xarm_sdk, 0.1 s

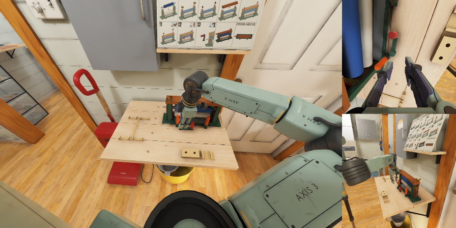R 629 119 100, 9 16 -98, -87 -47 -16, 30. Base. Head 21 43. Camera 233 30 539, 68 26 -69, 36 -93 0
arm.set_servo_cartesian([628.8, 119.0, 99.7, -170.9, 5.6, -61.0])
arm.set_gripper_position(214)
base.move(0.0, 0.0, 0.0)
head.move(21.1, 43.4)

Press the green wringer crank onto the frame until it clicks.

arm.set_servo_cartesian([647.7, 119.9, 93.7, -171.8, 8.7, -69.6])
base.move(0.0, -0.1, 0.0)
head.move(21.0, 43.3)
